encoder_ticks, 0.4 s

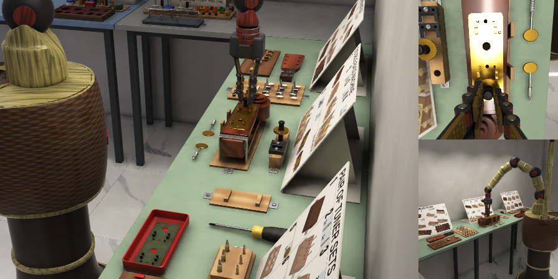R joints 3 19 35 87 0 39 111, 604 -33 130, 0 0 -100, -91 41 0, 15. Torso joints 264. Camera 243 -1487 779, 15 87 -47, 98 -17 0
2085,2260,2447,3043,2046,2486,3311,15,264

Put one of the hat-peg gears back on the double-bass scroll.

2086,2260,2446,3043,2047,2487,3311,28,264
